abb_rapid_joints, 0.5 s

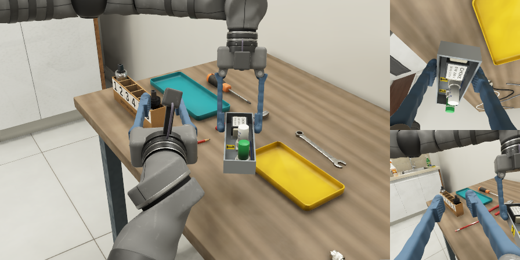R joints 26 33 -39 120 -97 39 -53, 467 55 1053, 23 97 0, 97 -23 1, 38. L joints 83 23 -83 58 -106 102 68, 644 99 949, -15 -38 -91, 92 -39 1, 59. Camera 308 -609 1419, 27 81 -53, 95 -32 0
T_ROB_R: MoveAbsJ [26.2,32.9,-39.1,119.6,-96.6,38.8,-53.0], vmax, fine, tool0;
T_ROB_R: g_MoveTo 38.3;
T_ROB_L: MoveAbsJ [83.4,22.9,-83.2,57.7,-105.9,102.4,68.3], vmax, fine, tool0;
T_ROB_L: g_MoveTo 58.9;

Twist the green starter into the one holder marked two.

T_ROB_R: MoveAbsJ [26.2,32.8,-39.1,119.6,-96.6,38.8,-53.1], vmax, fine, tool0;
T_ROB_L: MoveAbsJ [77.0,17.5,-76.3,44.6,-111.8,85.0,100.3], vmax, fine, tool0;
T_ROB_L: g_MoveTo 49.1;
